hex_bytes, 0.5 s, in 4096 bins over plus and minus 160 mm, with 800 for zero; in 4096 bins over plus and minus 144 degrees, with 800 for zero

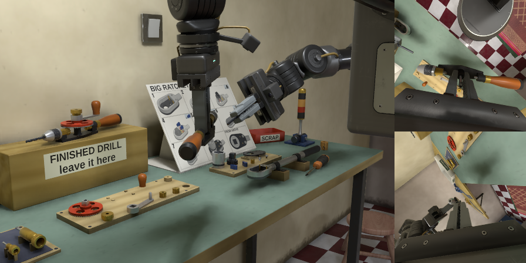R 85 141 841, -59 30 -75, 49 87 -3, 3. L 9 132 700, 5 100 7, -25 8 -97, 13. Camera 1033, 0 20 98, 100 0 0

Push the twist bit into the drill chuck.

6B27D38AA8707CA7FCFFF7F97F0804802801910F17
